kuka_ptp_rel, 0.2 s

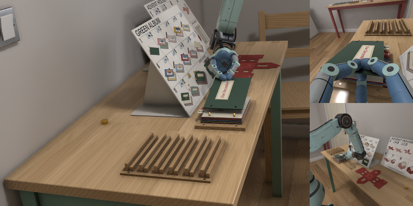R joints 2 48 104 70 83 -35, 389 223 82, -25 94 -23, 81 7 -58, 0, tips 0 -6 146, 6 2 145, -8 5 146. Torso joints 243. Base. Camera 107 1459 503, 36 -86 -35, -93 -35 -11

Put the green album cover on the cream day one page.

PTP_REL {A1 -1.33, A2 0.34, A3 -0.05, A4 1.55, A5 -0.41, A6 0.27}
GRIP(20.7)
